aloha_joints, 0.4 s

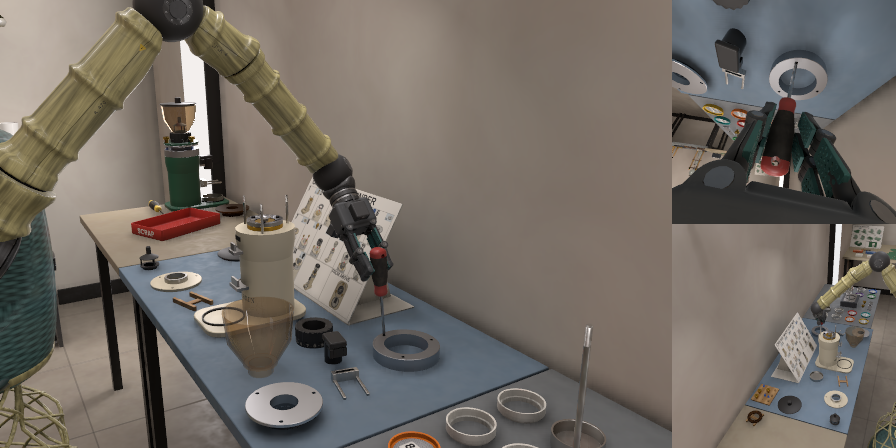R joints 142 6 7 101 -64 -61 138, 776 -364 176, 5 -68 -74, 100 -2 9, 32. Torso joints 507. Base. Camera 151 -1365 594, 46 85 -27, 88 -48 -1
[2.470, 0.103, 0.120, 1.754, -1.108, -1.063, 2.404, 0.29, 0.507, 0.000, 0.000, 0.000]

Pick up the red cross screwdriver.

[2.442, 0.109, 0.126, 1.716, -1.085, -1.091, 2.354, 0.20, 0.507, 0.000, 0.000, 0.000]
